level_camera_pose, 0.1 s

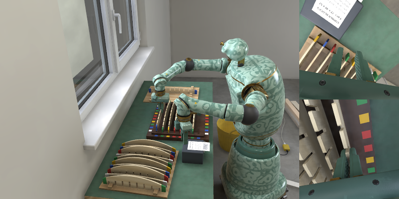R 21 920 1645, 1 100 -2, -98 1 19, 5. L 124 836 1182, 1 100 -1, 20 -1 -98, 25. Base. Camera 1001, -3 45 89, 100 6 0
R505730661501600498402501519005 L531709545501600499520499402025 B500500500

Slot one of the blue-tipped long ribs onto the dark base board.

R505731662500600496402501519000 L531709546
